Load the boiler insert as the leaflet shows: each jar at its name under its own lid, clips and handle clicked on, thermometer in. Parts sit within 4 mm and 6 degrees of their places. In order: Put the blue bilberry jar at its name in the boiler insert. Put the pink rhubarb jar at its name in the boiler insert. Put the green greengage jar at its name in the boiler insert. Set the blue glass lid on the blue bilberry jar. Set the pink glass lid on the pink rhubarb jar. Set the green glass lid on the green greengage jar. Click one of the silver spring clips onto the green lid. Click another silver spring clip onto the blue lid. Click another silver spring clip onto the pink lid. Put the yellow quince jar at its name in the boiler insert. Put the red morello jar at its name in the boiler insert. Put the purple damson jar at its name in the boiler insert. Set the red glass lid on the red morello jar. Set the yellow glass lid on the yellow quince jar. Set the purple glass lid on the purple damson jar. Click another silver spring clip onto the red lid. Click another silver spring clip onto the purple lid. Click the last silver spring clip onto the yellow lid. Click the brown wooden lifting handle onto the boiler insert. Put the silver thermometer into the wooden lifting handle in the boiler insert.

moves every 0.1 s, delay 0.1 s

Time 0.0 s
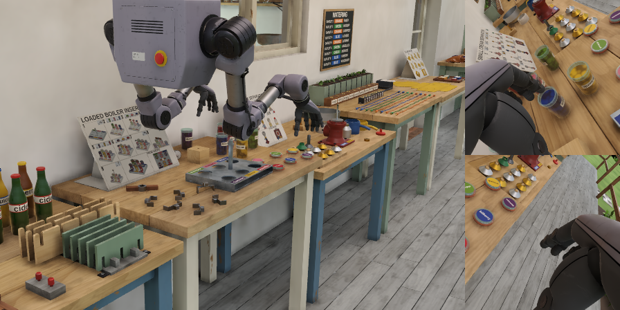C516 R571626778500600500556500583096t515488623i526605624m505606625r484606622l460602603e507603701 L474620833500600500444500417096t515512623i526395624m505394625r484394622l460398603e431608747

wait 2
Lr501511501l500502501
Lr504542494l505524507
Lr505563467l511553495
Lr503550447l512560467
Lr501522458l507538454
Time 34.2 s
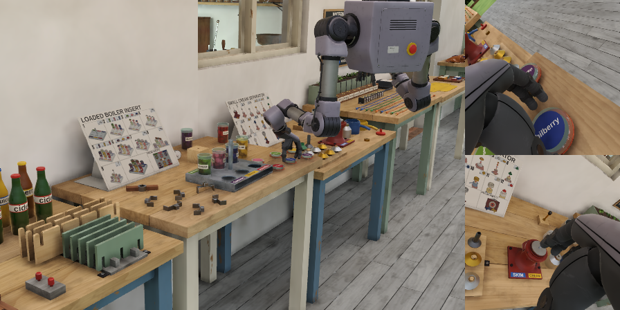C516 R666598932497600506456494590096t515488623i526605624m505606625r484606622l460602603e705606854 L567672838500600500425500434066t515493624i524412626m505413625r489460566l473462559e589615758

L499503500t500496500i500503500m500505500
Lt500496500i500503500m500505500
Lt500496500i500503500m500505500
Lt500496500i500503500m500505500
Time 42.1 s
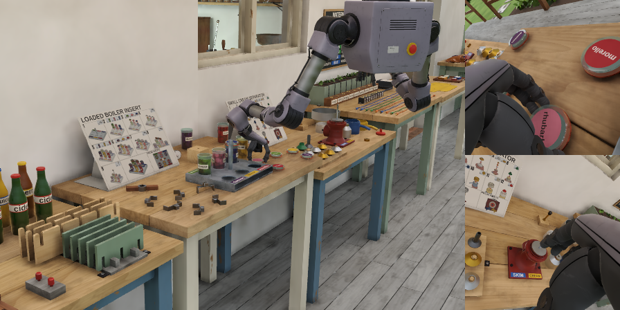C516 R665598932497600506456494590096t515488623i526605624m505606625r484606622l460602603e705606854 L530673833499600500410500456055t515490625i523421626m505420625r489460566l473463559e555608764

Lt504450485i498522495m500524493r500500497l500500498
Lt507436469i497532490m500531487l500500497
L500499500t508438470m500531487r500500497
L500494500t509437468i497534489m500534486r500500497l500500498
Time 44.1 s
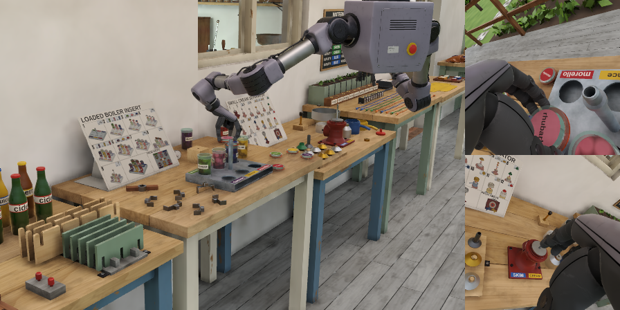C516 R665598932497600506456494590096t515488623i526605624m505606625r484606622l460602603e705606854 L495641799500600500403500478050t514488625i523424625m505423625r488457556l472460550e522572740

L481508482499503500500
L490506492
L497502497
L500500499
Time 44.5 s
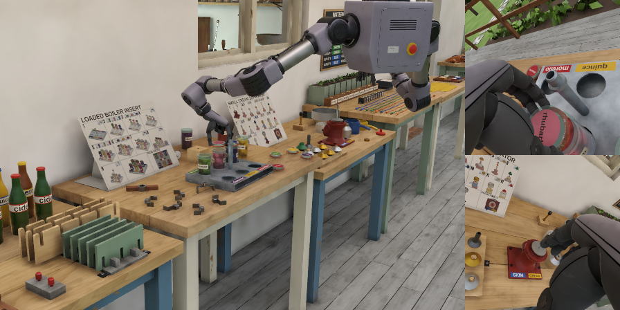C516 R666598932497600506456494590096t515488623i526605624m505606625r484606622l460602603e705606854 L488644793500600500402500481050t514488625i523424625m505423625r488457556l472460550e521573742

L500500500500500501500t512435466
hold
hold
L502504500501500501500
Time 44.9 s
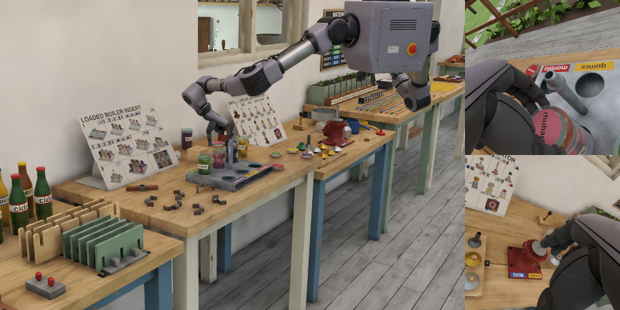C516 R665598932497600506456494590096t515488623i526605624m505606625r484606622l460602603e705606854 L488644793500600500402500481049t518488625i523424625m505424625r488457556l472460550e521572741

L503509500
L503511500
L502509500
hold
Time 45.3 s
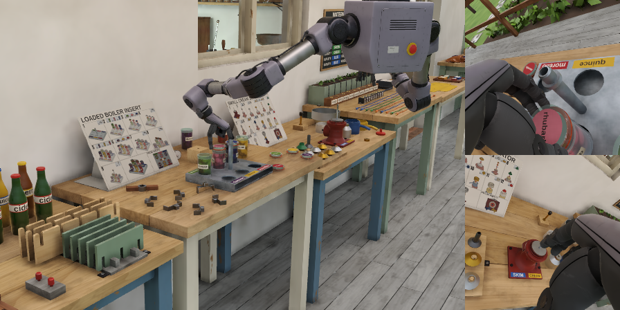C516 R666598932497600506456494590096t515488623i526605624m505606625r484606622l460602603e705606854 L489647793499600501402499481049t519488625i523424625m505424625r488457556l472460550e522574741

L500501500t506435466
hold
hold
Lt501462490i499517496m500516495
L500500500t501500500i500501500m500501500
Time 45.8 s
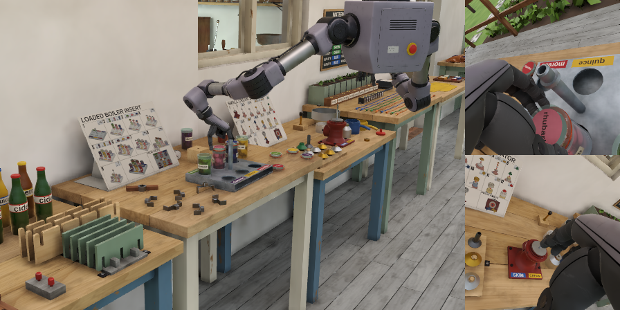C516 R665598932497600506456494590096t515488623i526605624m505606625r484606622l460602603e705606854 L489648793498600501402499481049t519488625i523424625m505424625r488457556l472460550e523575742

Lt500501500i500499500m500501500
Lt500501500m500500499
L500499500t500499500m500499500
L500498500t500499500i500499500m500499500
